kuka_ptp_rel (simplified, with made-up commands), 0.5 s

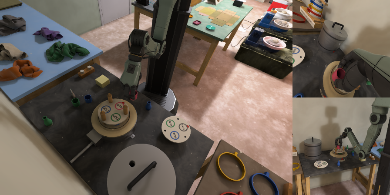R joints 6 9 122 4 -94 -4, 582 -18 232, 0 1 -100, 100 0 0, 35, tips 20 28 148, 31 81 150, 8 82 150, -13 51 68. Torso joints 668. Base. Camera 1050 161 816, -61 -14 -78, -32 95 8

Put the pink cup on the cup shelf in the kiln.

PTP_REL {A1 6.38, A2 3.86, A3 -6.75, A4 1.51, A5 2.86, A6 -2.02}
GRIP(20.4)
